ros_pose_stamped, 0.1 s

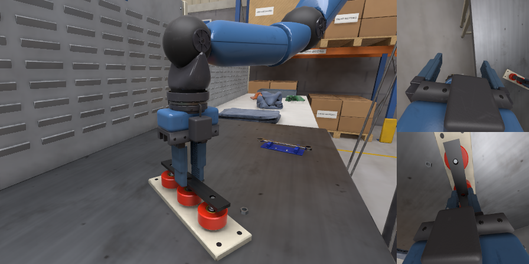R 631 -27 67, -1 0 -100, 96 28 -1, 25. L 444 408 283, 45 24 -86, 53 -85 4, 94. Base. Camera 722 308 248, -29 -91 -28, -95 31 0
right_pose: {position: {x: 0.6312, y: -0.0265, z: 0.0667}, orientation: {x: -0.602, y: -0.799, z: 0.003, w: 0.002}}
right_gripper: {position: 0.0248}
left_pose: {position: {x: 0.4442, y: 0.4075, z: 0.2833}, orientation: {x: -0.926, y: -0.271, z: -0.256, w: 0.054}}
left_gripper: {position: 0.0940}
base: {forward: 0.0000, left: 0.0000, turn_left: 0.000}

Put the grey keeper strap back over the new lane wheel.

right_pose: {position: {x: 0.6304, y: -0.0263, z: 0.0593}, orientation: {x: -0.602, y: -0.799, z: 0.002, w: 0.001}}
right_gripper: {position: 0.0005}
left_pose: {position: {x: 0.4439, y: 0.4074, z: 0.2835}, orientation: {x: -0.926, y: -0.271, z: -0.256, w: 0.054}}
base: {forward: 0.0000, left: -0.0001, turn_left: 0.000}
